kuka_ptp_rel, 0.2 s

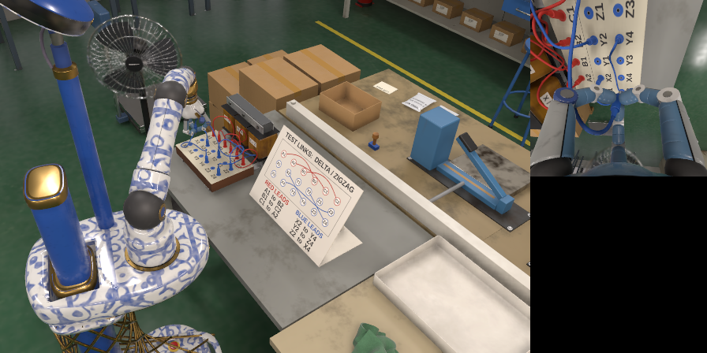R joints -60 52 14 65 -16 60 -87, 307 564 165, 8 6 -99, -96 29 -6, 8, tips 0 -13 131, 9 4 130, -12 6 132. Torso joints 586. Base. Camera 49 -1084 1359, 24 72 -65, 95 -30 1

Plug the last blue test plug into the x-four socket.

PTP_REL {A1 -1.77, A2 4.29, A3 -0.83, A4 -5.26, A5 -0.43, A6 0.33, A7 2.34}
GRIP(0.0)
